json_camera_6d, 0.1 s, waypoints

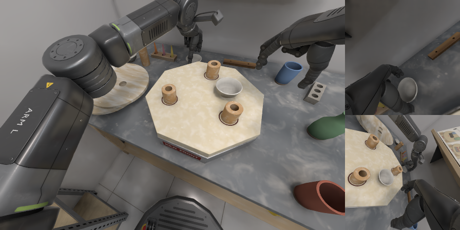R 255 -100 288, 27 41 87, -57 -66 49, 81, tips 15 -2 124, 24 95 126, 7 95 126, -10 40 66, -21 39 60. L 96 -269 548, 7 56 83, -42 77 -48, 83, tips 15 2 125, 23 -96 126, 6 -97 125, -10 -40 66, -21 -39 59. Base. Camera 359, -7 -56 -83
{"right": {"position": [0.255, -0.100, 0.288], "rotation": [-0.772, 0.634, -0.053, -0.574, -0.659, 0.486], "gripper": 0.081, "thumb": [0.015, -0.002, 0.124], "index": [0.024, 0.095, 0.126], "middle": [0.007, 0.095, 0.126], "ring": [-0.010, 0.040, 0.066], "little": [-0.021, 0.039, 0.060]}, "left": {"position": [0.096, -0.269, 0.548], "rotation": [0.903, 0.317, -0.290, -0.424, 0.767, -0.481], "gripper": 0.083, "thumb": [0.015, 0.002, 0.125], "index": [0.023, -0.096, 0.126], "middle": [0.006, -0.097, 0.125], "ring": [-0.010, -0.040, 0.066], "little": [-0.021, -0.039, 0.059]}, "base": [0.000, 0.000, 0.000]}

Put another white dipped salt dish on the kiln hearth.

{"right": {"position": [0.256, -0.101, 0.288], "rotation": [-0.771, 0.635, -0.049, -0.574, -0.658, 0.488], "gripper": 0.081, "thumb": [0.015, -0.001, 0.124], "index": [0.024, 0.095, 0.126], "middle": [0.006, 0.095, 0.126], "ring": [-0.010, 0.040, 0.066], "little": [-0.021, 0.039, 0.060]}, "left": {"position": [0.097, -0.258, 0.564], "rotation": [0.900, 0.324, -0.290, -0.430, 0.764, -0.481], "gripper": 0.074, "thumb": [0.015, -0.002, 0.125], "index": [0.023, -0.092, 0.126], "middle": [0.006, -0.091, 0.125], "ring": [-0.010, -0.040, 0.065], "little": [-0.021, -0.039, 0.059]}, "base": [0.000, 0.001, 0.000]}
